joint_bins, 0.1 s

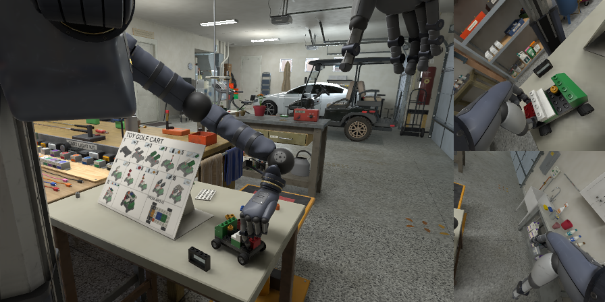R joints -2 116 12 130 87 -55 53, 440 -315 485, 0 0 -100, 100 0 0, 96, tips 15 -12 123, 21 106 124, 4 106 125, -13 107 122, -28 104 102. L joints 54 1 -93 53 100 -75 -110, 399 -51 56, 1 -1 -100, 90 43 1, 15, tips 13 -26 124, 15 -66 125, 7 -45 62, -10 -43 56, -22 -41 51. Torso joints 925. Base. Camera 83 -595 458, 39 89 -25, 92 -40 1

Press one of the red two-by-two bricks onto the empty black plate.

130 127 127 129 128 127 128 255 128 128 128 128 128 128 128 128 128 128 128 128 128 128 128 130 130 129 134 128 127 132 0 128 128 128 128 128 128 128 128 128 128 128 128 128 128 128 128 128 128 128
